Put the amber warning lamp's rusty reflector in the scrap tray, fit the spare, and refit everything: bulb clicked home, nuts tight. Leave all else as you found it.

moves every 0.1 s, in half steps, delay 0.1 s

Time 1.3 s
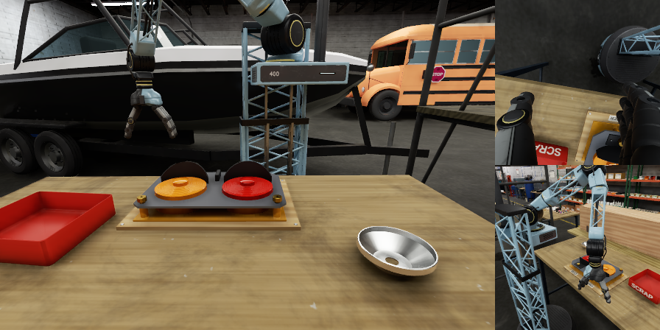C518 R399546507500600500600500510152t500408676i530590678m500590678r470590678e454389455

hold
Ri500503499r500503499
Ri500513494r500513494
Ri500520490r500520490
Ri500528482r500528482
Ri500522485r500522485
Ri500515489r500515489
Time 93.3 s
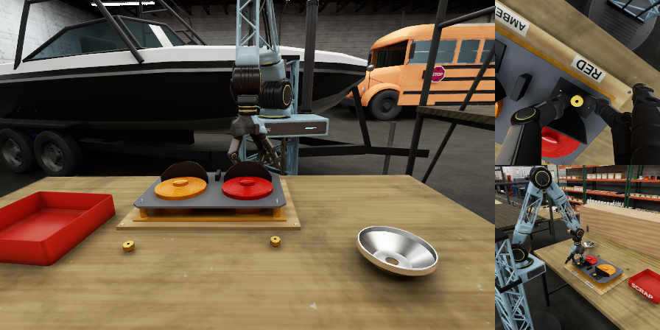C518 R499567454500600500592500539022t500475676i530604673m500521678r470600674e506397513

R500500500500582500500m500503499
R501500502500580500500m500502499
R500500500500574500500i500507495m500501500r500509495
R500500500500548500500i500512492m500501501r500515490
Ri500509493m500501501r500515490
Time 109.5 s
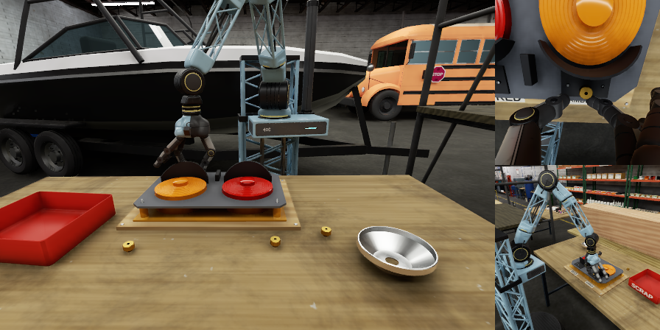C518 R451566459500600500400500504030t500474676i530624657m500527678r470622659e512405496

R517500459m500496500
R526500466m500494499
R499502475m500491499
R462502488m500490498
R438500502m500497499
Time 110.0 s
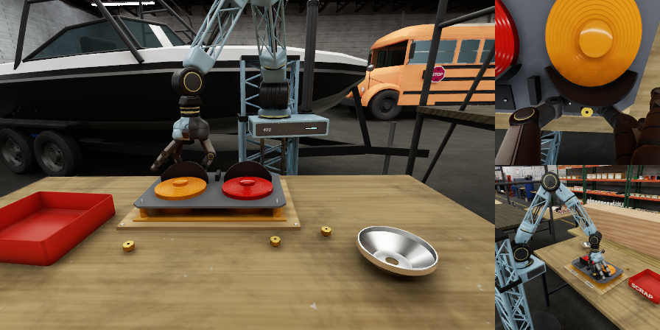C518 R452567449499600500400499503028t500473676i530624657m500525678r470622659e513407491

R440500513m500501500
R477500521
R513498525
R520500537
R505500544t500503499
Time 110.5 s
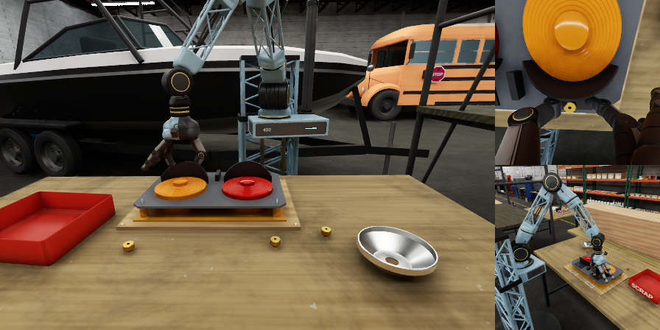C518 R446566453500600500400500503031t500470677i530624657m500524678r470622659e508408491

R481500542t500505499
R472500535
R499500522t500508498
R537502511t500509498
R563500500t500505499
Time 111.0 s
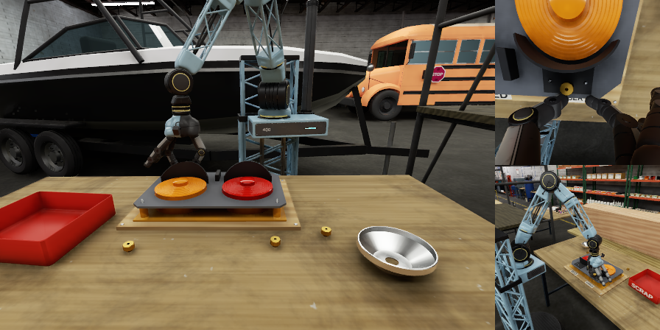C518 R445567462500600500400500503028t500472676i530624657m500524678r470622659e506406496

R561498489t500501500
R523500479t500498500
R487500475
R478500464
R491500454
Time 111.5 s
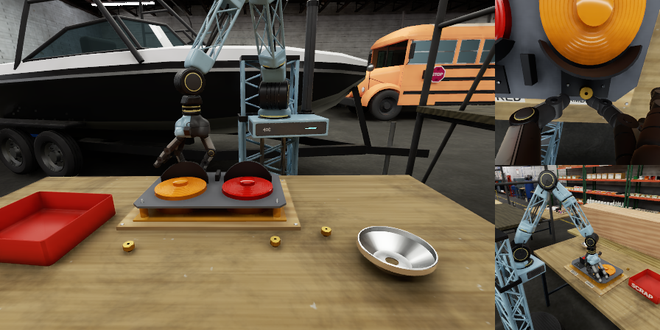C518 R452566459500600500400500504030t500474675i530624657m500527679r470622659e511404496

R516502460m500496499
R527502467m500494499
R500500477m500492498
R464500487m500490498
R437500500m500496499
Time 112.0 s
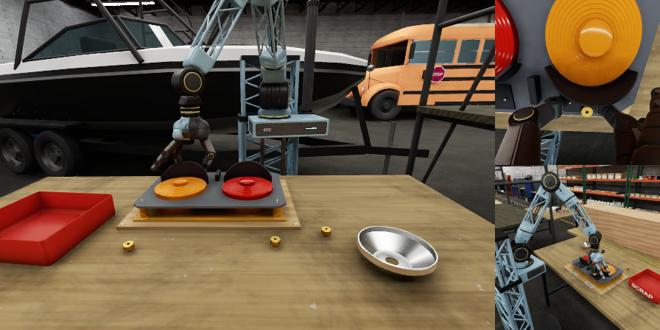C518 R452566450499600500400499503028t500473675i530624657m500525678r470622659e513407492

R439500511m500501500
R477500521
R513500525
R520500537t500502500
R505500544
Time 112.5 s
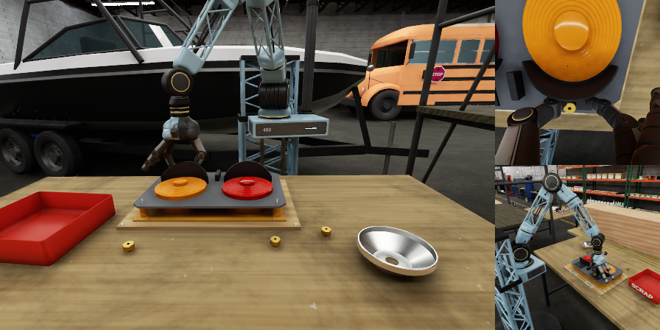C518 R446567453500600500400500503031t500470676i530624657m500525678r470622659e508408491

R482500544t500505499
R472500535t500506499
R498500520t500508498
R530502503t500509498
R536500478
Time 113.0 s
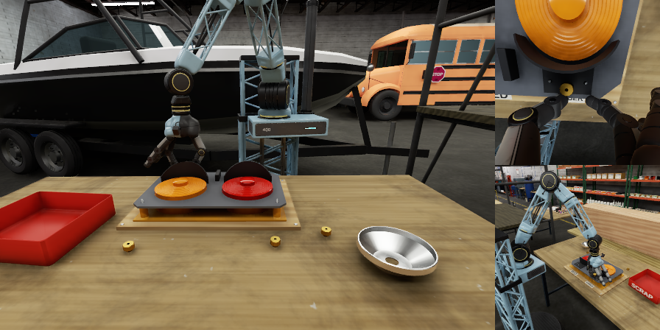C518 R445567461500600500400500503029t500472676i530624657m500525678r470622659e506406496

R519500461t500501500
R503500470t500498500e513510478
R501500490t500497501e507506489
hold
hold
